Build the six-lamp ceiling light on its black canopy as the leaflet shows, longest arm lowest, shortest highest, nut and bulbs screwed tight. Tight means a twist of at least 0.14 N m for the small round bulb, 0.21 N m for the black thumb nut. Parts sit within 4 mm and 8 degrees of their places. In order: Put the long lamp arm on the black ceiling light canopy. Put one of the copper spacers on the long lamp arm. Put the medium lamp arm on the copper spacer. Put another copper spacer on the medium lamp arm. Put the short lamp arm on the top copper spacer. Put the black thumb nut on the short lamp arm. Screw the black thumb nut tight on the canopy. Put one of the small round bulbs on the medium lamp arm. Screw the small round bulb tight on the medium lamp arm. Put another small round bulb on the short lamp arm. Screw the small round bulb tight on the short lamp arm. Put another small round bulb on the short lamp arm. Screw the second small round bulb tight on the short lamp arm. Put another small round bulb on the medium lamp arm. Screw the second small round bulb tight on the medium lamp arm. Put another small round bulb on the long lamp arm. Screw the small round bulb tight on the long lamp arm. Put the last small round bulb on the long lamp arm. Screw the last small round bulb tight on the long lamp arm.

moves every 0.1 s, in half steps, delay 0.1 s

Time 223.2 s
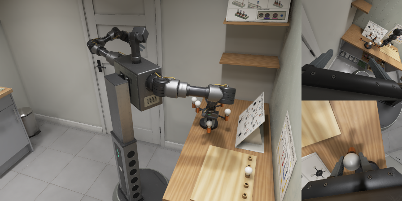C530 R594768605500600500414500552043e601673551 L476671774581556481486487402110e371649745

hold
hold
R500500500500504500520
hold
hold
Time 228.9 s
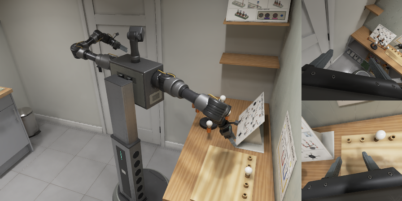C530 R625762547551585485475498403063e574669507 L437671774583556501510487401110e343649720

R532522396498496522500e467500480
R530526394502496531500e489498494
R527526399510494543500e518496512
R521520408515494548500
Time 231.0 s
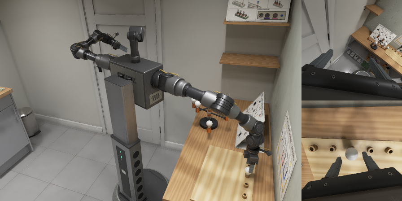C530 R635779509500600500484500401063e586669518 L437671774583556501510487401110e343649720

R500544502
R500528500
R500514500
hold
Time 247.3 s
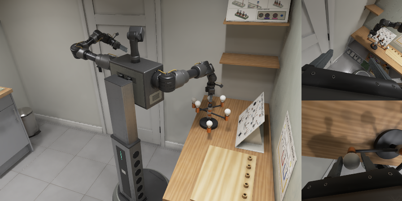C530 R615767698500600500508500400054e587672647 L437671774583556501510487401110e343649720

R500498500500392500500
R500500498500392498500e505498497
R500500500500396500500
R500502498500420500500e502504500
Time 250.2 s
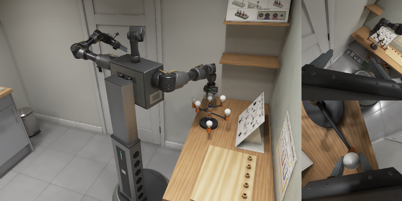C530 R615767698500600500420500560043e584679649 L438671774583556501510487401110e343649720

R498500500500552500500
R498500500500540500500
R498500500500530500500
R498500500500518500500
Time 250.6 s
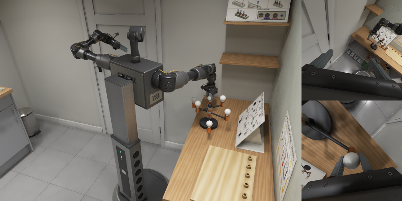C530 R615768698500600500445500584043e584679650 L438671774583556501510487401110e343649720

hold
hold
hold
R498500500500502500520
hold
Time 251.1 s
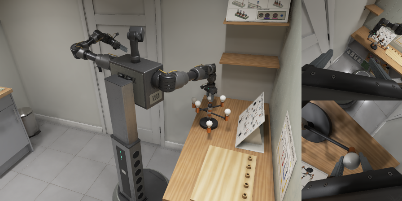C530 R615768698500600500449500586043e584679650 L438671774583556501510487401110e343649720

hold
hold
R502492500
R502480500
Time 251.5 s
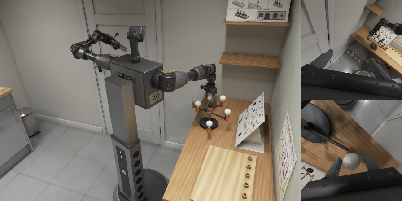C530 R615768698500600500450500586063e584680649 L437671774583556501510487401110e343649720

R500456500e523460484
R498432498e531438475
R496412499500490498540e530424473
R489408502503474496540e530414471
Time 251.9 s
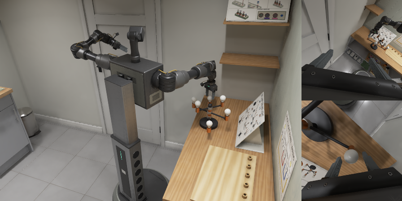C530 R615759698500600500450500586063e588672647 L438671774583556501510487401110e343649720

R478426508506452491540
R469454514510426481527
R464478518509412473500
R462482519510408471500
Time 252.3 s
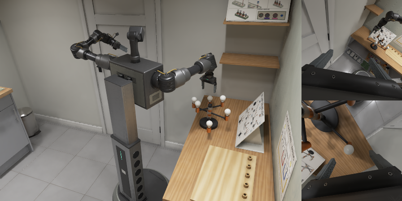C530 R611744700507600506423502564109e594657639 L437671774583556501510487401110e343649720

R459480521508406469500
R459480521504406466500
R459480521498408465500
R457480520495410464500e486462510
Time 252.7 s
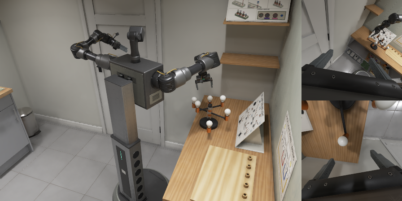C530 R603740704522595521402522502110e596650634 L438671774583556501510487401110e343649720

R456480518486410465500
R454480516478408465500
R454482516471412468500
R457482514467414469500e451458544
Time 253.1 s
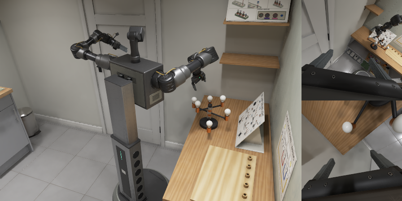C530 R593736708529591530432541440110e592642638 L437671774583556501510487401110e343649720

R457482514464414467500e444458546
R457480512462414466500e442468548
R457482512462416464500e447480545
R459480515462418464500e449488541
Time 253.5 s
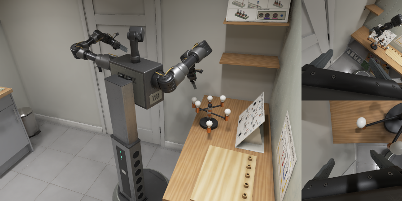C530 R584732711533591525492529405110e581634647 L437671774583556501510487401110e343649720

R465488512467430469500e455490534
R474500509478448477500e463492525
R485506505488468486500
R496506501495486495500
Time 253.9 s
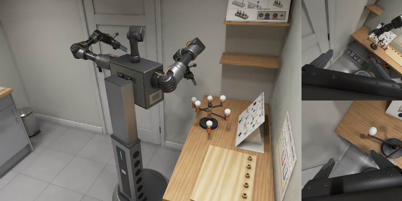C530 R576729714541588524545503411110e572632654 L437671774583556501510487401110e343649720

R502504500
R502504498
hold
hold
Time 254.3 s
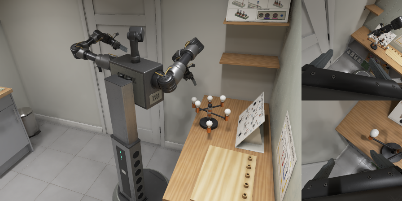C530 R576731714541588524551500414110e571632655 L438671774583556501510487401110e343649720

hold
hold
hold
hold
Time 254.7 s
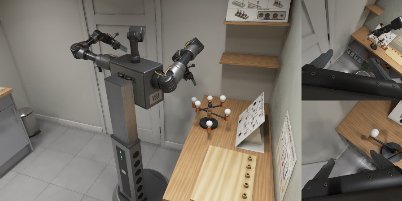C530 R576731714541588524551500414110e571632655 L437671774583556501510487401110e343649720

hold
hold
hold
hold
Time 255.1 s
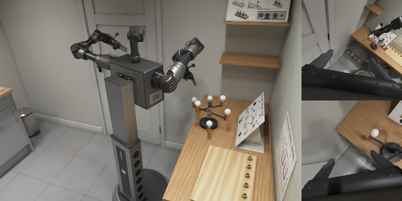C530 R576731714541588524550500414110e571632655 L437671774583556501510487401110e343649720

hold
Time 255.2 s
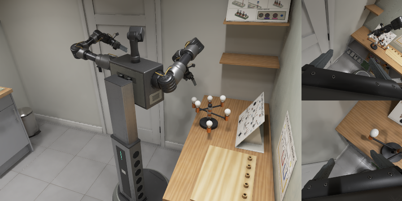C530 R576731714541588524550500414110e571632655 L437671774583556501510487401110e343649720

R500500500
done
